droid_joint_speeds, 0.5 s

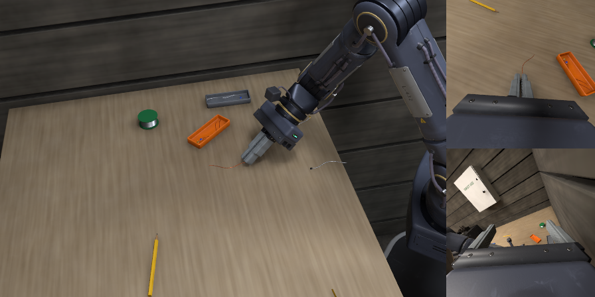R joints -7 -3 0 112 80 42 96, 465 -68 351, 58 81 -7, 73 -55 -41, 110. L joints -24 38 -12 114 96 -59 137, 494 265 15, 39 66 -64, 86 -51 0, 4. Torso joints 381. Camera 3 1052 903, 43 -60 -68, -84 -54 -5

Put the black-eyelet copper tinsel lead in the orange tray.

[0.00, 0.00, 0.00, 0.00, 0.00, 0.00, 0.00, 0.00, -0.08, -0.34, 0.07, -0.16, 0.27, -0.22, -0.53, 1.00, 0.000]
